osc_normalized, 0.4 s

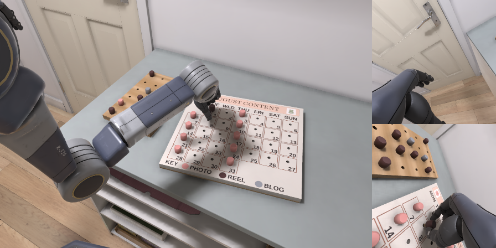R 509 -399 809, 10 -28 -96, 94 34 0, 5, tips 16 32 124, 16 60 125, 7 45 63, -10 43 56, -22 42 51. L 514 207 1006, 0 0 -100, -100 0 0, 96, tips 15 12 123, 21 -106 124, 4 -106 125, -13 -107 122, -28 -104 102. Base. Camera -80 -486 1353, 69 18 -70, 23 -97 -3

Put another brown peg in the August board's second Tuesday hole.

[0.000, 0.001, -0.088, 0.000, 0.000, 0.000, 1.00, 0.000, 0.000, 0.000, 0.000, 0.000, 0.000, 0.000, 0.000, 0.000, 0.000, 0.000, 0.000, 0.000, 0.000, 0.000, -0.001, 0.002, 0.000, 0.000, 0.000, 0.000, -1.00, 0.000, 0.000, 0.000, 0.000, 0.000, 0.000, 0.000, 0.000, 0.000, 0.000, 0.000, 0.000, 0.000, 0.000, 0.000, 0.000, 0.000, 0.000]
